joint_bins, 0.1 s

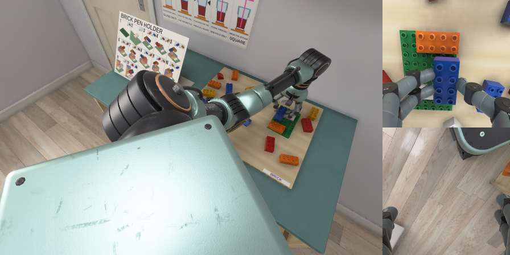R joints -27 19 100 17 -72 -67, 249 -333 607, 0 0 -100, 34 94 0, 126, tips 0 -75 146, 12 74 147, -12 74 147. L joints 40 20 66 16 -107 -65, 597 397 871, 1 0 -100, -55 83 0, 25, tips 0 20 144, 12 -22 146, -12 -22 146. Torso joints 702. Base. Head 71 55. Camera 77 68 1452, 19 54 -82, 94 -33 0

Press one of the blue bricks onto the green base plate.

128 128 128 128 128 128 255 128 128 128 128 128 128 128 128 128 128 128 128 128 128 128 21 128 128 128 128 128 128 128 128 128 128 128 128 128 128 128
